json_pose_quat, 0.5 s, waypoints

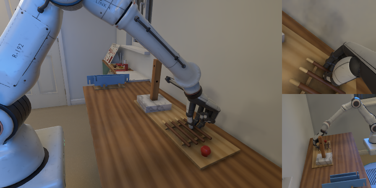R 731 -62 33, 0 0 -100, 100 -2 0, 8, tips 21 51 177, 34 80 178, 9 81 178, -14 57 87, -30 57 79. Base. Camera 230 -439 404, 44 81 -38, 89 -45 6
{"arm": {"position": [0.731, -0.062, 0.033], "rotation": [0.002, -0.714, -0.700, 0.000], "gripper": 0.008, "thumb": [0.021, 0.051, 0.177], "index": [0.034, 0.080, 0.178], "middle": [0.009, 0.081, 0.178], "ring": [-0.014, 0.057, 0.087], "little": [-0.030, 0.057, 0.079]}, "base": [0.000, 0.000, 0.000]}

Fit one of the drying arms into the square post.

{"arm": {"position": [0.732, -0.058, 0.069], "rotation": [0.004, -0.714, -0.701, 0.006], "gripper": 0.000, "thumb": [0.022, 0.060, 0.174], "index": [0.033, 0.074, 0.176], "middle": [0.009, 0.077, 0.176], "ring": [-0.014, 0.059, 0.081], "little": [-0.030, 0.059, 0.074]}}
